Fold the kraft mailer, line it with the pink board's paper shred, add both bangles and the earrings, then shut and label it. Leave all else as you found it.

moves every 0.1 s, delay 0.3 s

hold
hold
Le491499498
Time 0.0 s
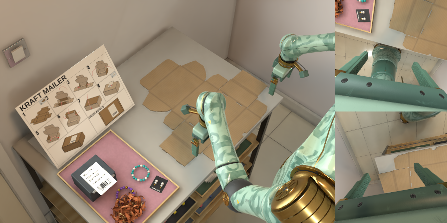C554 R614830519501600500434501424110e672741492 L535815442499600500566501575110e552771372

hold
hold
R500499499
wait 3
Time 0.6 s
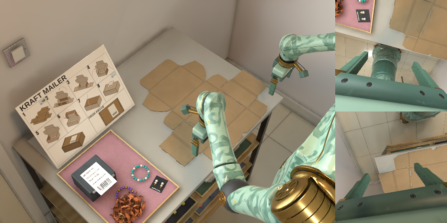C554 R614830519501600500434501424110e672741492 L535815442499600500566501575110e550771372

hold
B500496501
B501489502
B502483503
B502477504
B502471505
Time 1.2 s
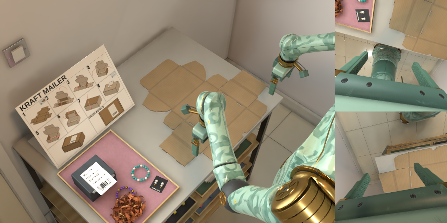C554 R615829521501600500435501424110e673741494 L535815443500600500565500576110e551771373

B503465506
B504460507
L501499501 B504457507
B504454508
B504453508
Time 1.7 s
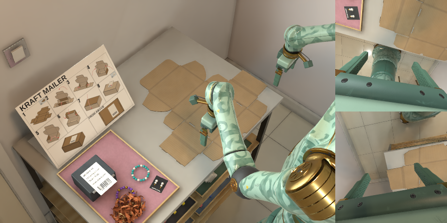C554 R621829533501600500436501423110e678741505 L543815454500600500564500577110e558771383

B504452508
B505453508
B505454508
B504456508
B503460507
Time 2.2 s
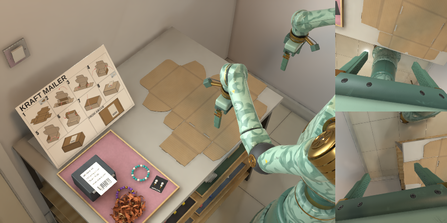C554 R632830556501600500439501421110e691741532 L557814474499600500561501579110e576771405

B503464506
B503469505
B502474504
B501481503
B501488502
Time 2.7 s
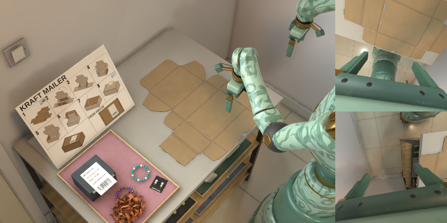C554 R640830574501600500441500420110e699741552 L567814490499600500559501580110e587771422

hold
L499500498
hold
hold
hold
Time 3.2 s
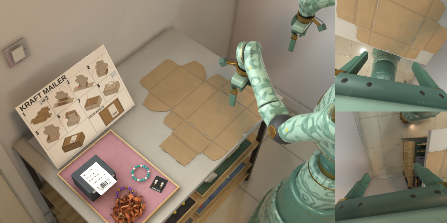C554 R642830579501600500441500419110e702741557 L569815495499600500559501581110e590771426

hold
hold
hold
hold
L499500501500500501500
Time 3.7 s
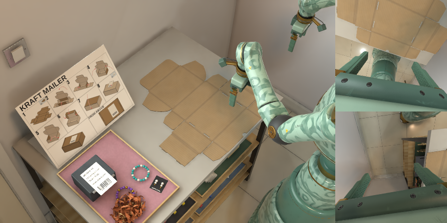C554 R642830579501600500441501419110e702741557 L569815495499600500559501581110e590771426

L496500503501501502500
L491499504502502503500
L487499506503502505500
L484499509504503507500e495498500
L480498511505504508500e494497501
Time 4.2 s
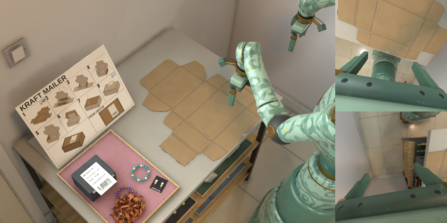C554 R642830579501600500441501419110e702741557 L567815496497600501560501580110e589770426

L475496513506505510500e490495500
L469495515506507513500e488494500
L464493518507509516500e487494500
L459489520507511519500e485493499
L456484522507513522500e484492499
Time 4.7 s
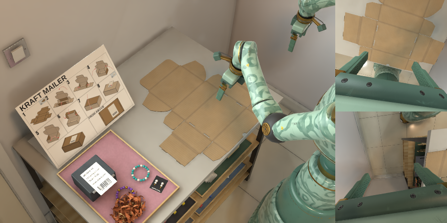C554 R642830579501600500441501419110e702741557 L555813502480597511567505574110e584768427

L453478523507516524500e483491498
L450472524506518527500e482490497
L450465526505521531500e481489498
L452459527503523534500e481488497
L455453528500526537500e481486497
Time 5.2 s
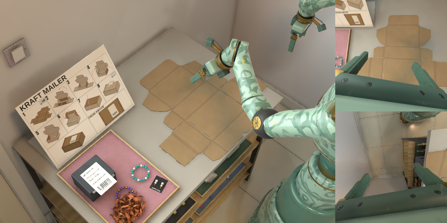C554 R642830579501600500441501419110e702741557 L530804515448580531578528556110e575762427

L461449527497528540500e480485496
L469447526495529542500e480484495
L478448525492530544500e480483495
L487450524488531546500e480482496
L498456523486531546500e481481496
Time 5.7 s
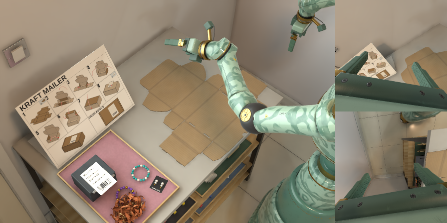C554 R642830579501600500441501419110e702741557 L507779530430536562557580518110e564754426

L507461521485532546500e482479497
L515468517484532544500
L521475513484532542500
L522484507483532541500
L521493500481531539500
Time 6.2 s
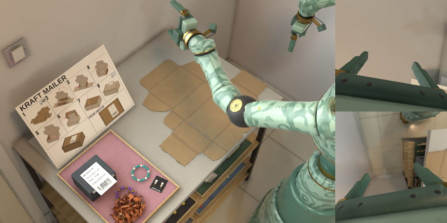C554 R642830579501600500441501419110e702741557 L507756542460507591475595481110e554742425

L516500492480529537500
L511506483479528534500
L505510475479527531500e490475498
L499511469478526527500e494478499
L493511463478524524500e494477499
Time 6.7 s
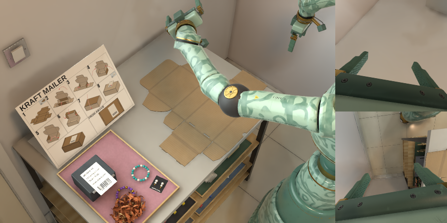C554 R642830579501600500441501419110e702741557 L516753541502529596411544489110e547729424

L489509460478521521500e494476499
L486506457479518518500e493477499
L485502456480516515500e495480496
L485499456481514512500e496480497
L485497458482512509500e498482499
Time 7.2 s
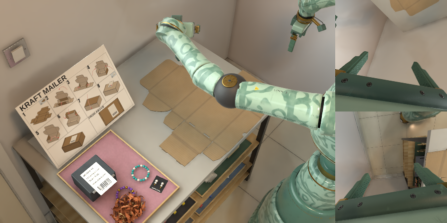C554 R642830579501600500441501419110e702741557 L512759521517568571402503520110e543717422

L486494461483510507500e499482500
L488493465485508505500e500486500
L489491468487506504500e500488498
L492491472489505503500
L494493477491504502500
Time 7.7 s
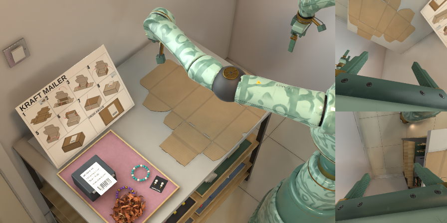C554 R642830579501600500441501419110e702741557 L503757499516589543409497540110e542708420

L495494483493502501500
L497495488495501501500
L499497493
L500499497499501500500
hold
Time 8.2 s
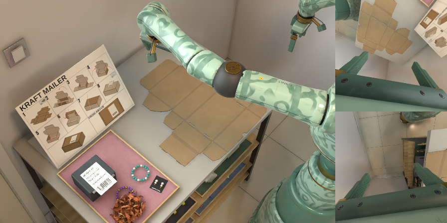C554 R642830579501600500441501419110e702741557 L500753488514595528411500546110e541703419

hold
hold
hold
hold
L501499499
hold
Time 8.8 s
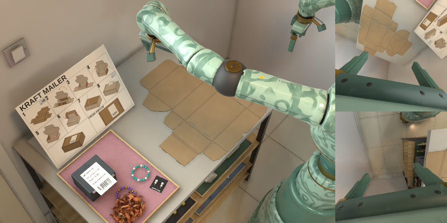C554 R642830579501600500441501419110e702741557 L500753487515595527412500547110e541703420

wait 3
R497500501501500501500
R492499502502500503500
R486499503503500505500
R479498505504500507500e494500501
R472497507505499510500e492499502
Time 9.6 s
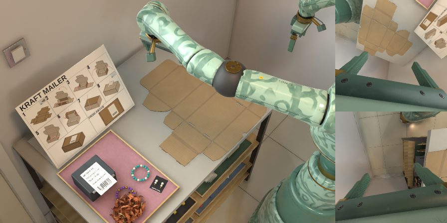C554 R641830579500600501441501419110e701741556 L500753487515595527412500547110e541703419

R465494508506499513500e492500502
R459492508508498515500e491501501
R453488508509497517500e489501501
R447483508509496520500e488501501
R443477505509494522500e487501501
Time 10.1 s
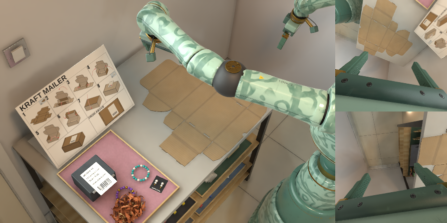C554 R626828583482598510442497418110e697742557 L500753487515595527412500547110e541703419

R438470502510492524500e485500502
R435463498511490526500e484499502
R432453493513485528500e482498502
R432440490520478528500e481495502
R437431487529472526500e481492503
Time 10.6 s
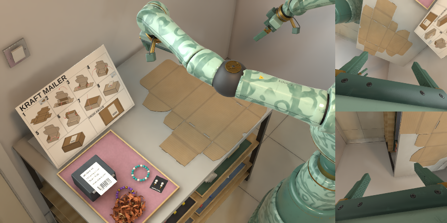C554 R595816585444580521454492411110e688742558 L500753487515595527412500547110e541703419

R446428484537469523500e482490504
R456429479543468521500
R464432471547467519500
R473439465549467517500e484486504
R481447459549467516500e485487503
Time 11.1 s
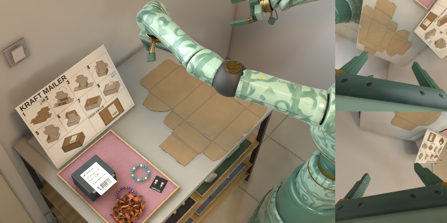C554 R561782579407535511499529404110e678737560 L500753487515595527412500547110e541703419

R489458455549467515500e485486503
R496469456549467513500e485484503
R502480460547467511500e485483502
R507490465546467509500e484481502
R512498473545468507500e487483501
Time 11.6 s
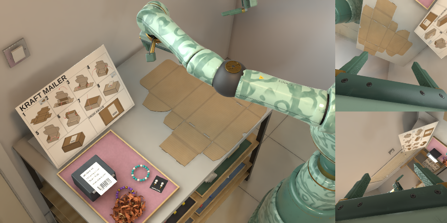C554 R550754558406514470522595476110e670728562 L500753487515595527412500547110e541703419

R515504482543469505500e487481501
R516507492540471503500e488482500
R517509501538473501500e488481500
R518508509536475499500e489480500
R518507515533478497500e491481500
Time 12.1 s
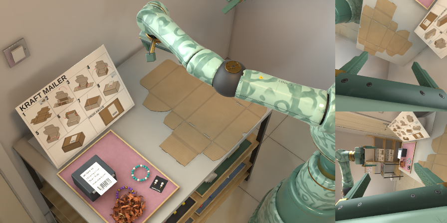C554 R554752544430542442496579562110e663719563 L500753487515595527412500547110e541703419

R517505519530481495500e492484499
R516502522527483495500e492485499
R514499523524485494500e492485498
R513498522521488494500e495488498
R511496520518490495500e496489499 Le500502501
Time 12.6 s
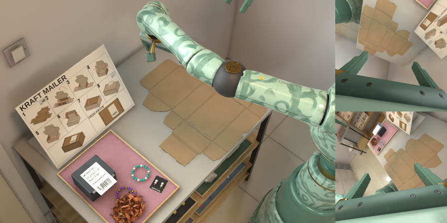C554 R564756551455578456465531589110e659710563 L500753487515595527412500547110e541703419

R510495518515492495500e495490499
R508495515512494495500e497493498
R505495512509496497500
R504497507506498498500
R503499503
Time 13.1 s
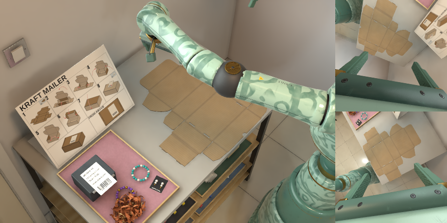C554 R570754562471593478449505586110e657704562 L500753487515595527412500547110e541703419

hold
hold
hold
hold
hold
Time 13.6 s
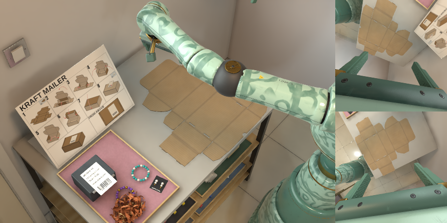C554 R571753565474595483447500585110e657703562 L500753487515595527412500547110e541702419

R501499499
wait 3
R501501500 L500501500
R501504500e499504500 L500504500e500504500
R501508500e499508500 L501508500e499508498
R500512500e499511501 L501512499e498512497
R500515499e499515501 L500515499e498515498
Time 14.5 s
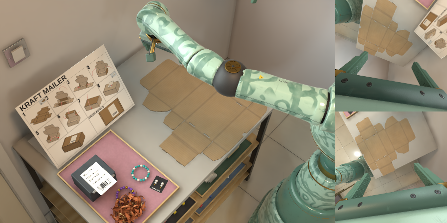C554 R571753564474595483447500585110e657704562 L500753487515595527412500547110e541703419

R501518499e499519501 L500518500e498518499
R501521500e500520501 L500521500e497519498
R501525500e499522501 L500525499e497522497
R500521500e499520501 L500522499e497520498
R500516500500499500500e499517501 L501517500e497517498
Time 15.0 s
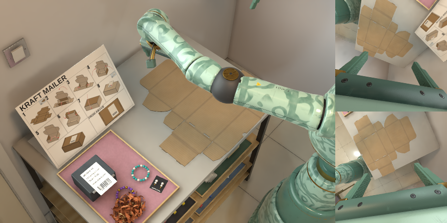C554 R571762564474595483447500585110e657712562 L500762487515595527412500547110e540712418

R501518499e499519502 L501518500e497518498
R501520499e500521502 L500519500e497520498
R500520500e500520502 L500519500e497520498
R500517500e500518502 L500517499e496517498
R500518500e500519502 L500518499e497518498
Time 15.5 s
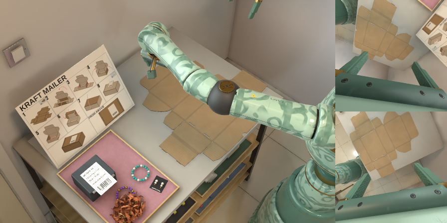C554 R571774564474595483446500584110e657724563 L500774487514595527412500547110e539723417

R500517500e500517502 L501517500e497517498
R501517499e500517502 L501517500e496516497
R501516499e500517503 L501516500e496517498
R500517500e500518503 L500516499e496518498
R500518500e499519503 L500518499e496518498
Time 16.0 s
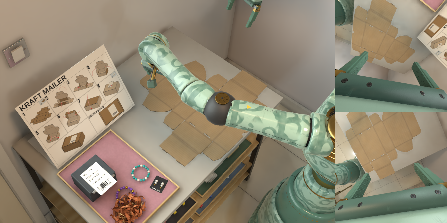C554 R571784565474595483446500584110e657734565 L500784487514595527412500547110e537732416

R501517500e500518503 L501517500e496518498
R501515500e500516503 L501515500e496516498
R500514500e499516503 L501515499e496515498
R500515499e499516503 L500516499e496516498
R500517499e500517503 L500517500e496517499
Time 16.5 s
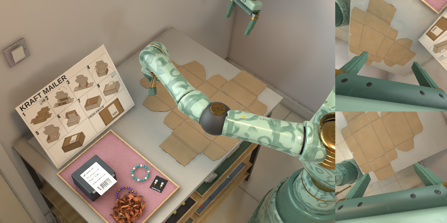C554 R571794565474595483446500584110e657743566 L500794488515595527412500547110e535742414

R501515499e500516503 L500514500e496515499
R501513500e500515503 L501513500e496514498
R500513500e499515503 L501514499e495514498
R500516500e499517503 L500516499e495517498
R501517500e500517504 L500516500e495517498
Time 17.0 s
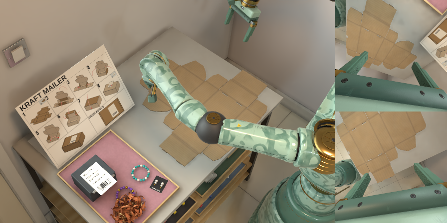C554 R571802565474595483446500584110e657752568 L500802488515595527412500547110e533751413

R501517500e500518504 L501517500e495517498
R501517499e499518504 L501517499e495517498
R500515499e499517504 L500515499e495516498
R500516500e499518504 L500516500e495517498
R501517500500500499500e499518504 L500517500e495518498
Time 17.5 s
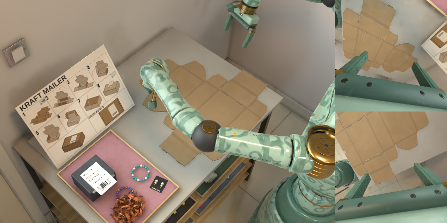C554 R571812565474595483446500584110e657762570 L500812488515595527412500547110e530760411

R501517500e499518504 L501516500e495518498
R500515499e500517504 L501515499e495517498
R500514499e500516504 L501514499e495516498
R501515500e501517505 L500515500e495516498
R501518500e501520505 L500518500e494518498
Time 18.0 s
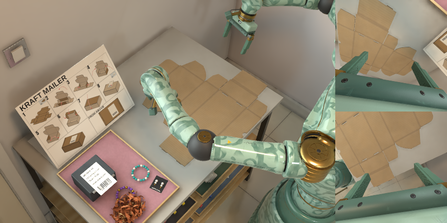C554 R571821565475595483446501584110e657771572 L500821488515595527412500547110e527769410

R500518500e501520505 L501518499e494519497
R500516499e500519505 L501516499e494518497
R501516499e501519505 L501516499e494518498
R501516500e501519505 L500515499e494518498
R500512500500500501500e501517505 L500512500e494516498
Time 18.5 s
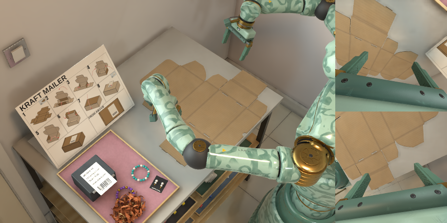C554 R571830565475595483446501584110e657782574 L500830488515595527412500547110e524779408

R500508499e501514505 L501508500e495513498
R501504499e500509503 L501504499e497508498
hold
hold
hold
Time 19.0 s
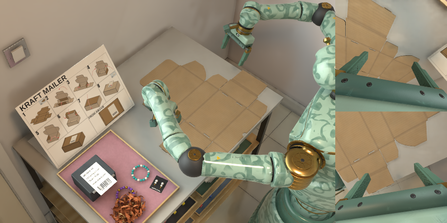C554 R571837564474595483446500584110e657790577 L500837487515595527412500547110e521787406

L501501500
hold
R501503499500500500460 L500503500500500500460
R501520500500501500460 L499520500500500500460
R501540502500501500460 L499538502500500500460
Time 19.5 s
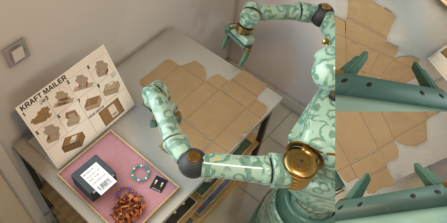C554 R571837565474595483446500584110e657790577 L500837487515595527412500547110e522787406

R500548503500500500460 L498547503500500500460
R500547503500500500460 L498546502500500501460
R501539502501501500471 L499537500500500501476
R502529500 L500528500
R501521500 L500521500
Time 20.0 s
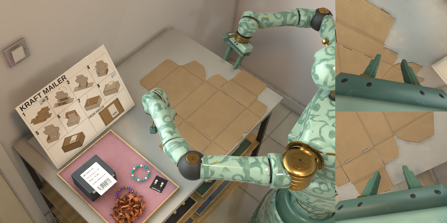C554 R571854565474595483447501585030e657799576 L499854488515595527412500547026e522796409

R500515500 L500515500
R500508499 L500508499
hold
hold
R502503498 L502503499
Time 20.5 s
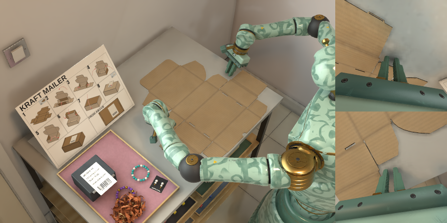C554 R571867566474595484448500585012e657804575 L499866489514595527412500547012e523801410

R505503496 L504505496
R512503489 L512505489
R519503483 L519505482
R520503482 L520505481
R516503486 L515504485
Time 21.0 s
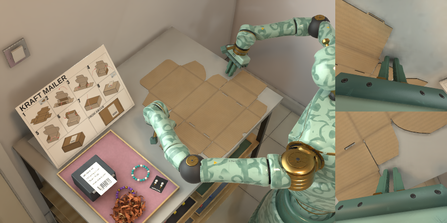C554 R572867565473595485448499585011e659804575 L499866488513595528412499547010e523802407

R508500494 L507501492
R502495499 L502494497
R499482501 L499480500
R497471498499499500508 L502470501501501499515
R488478480497497503500 L519478497506503499500
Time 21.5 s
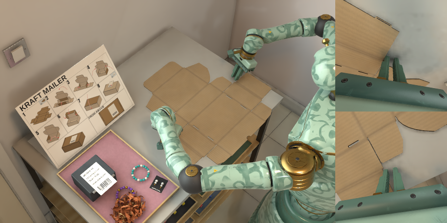C554 R578867560473595484448499585012e663803576 L505866483514595528412499547012e522801401

R478492461495495507511 L537491492511506499525
R473499451493495508500 L545497490514508499500
R473500451493495508508 L547498490514508499515
R473500451493494509500 L547498491514508499500
R474500451493494509509 L547497491515508499515
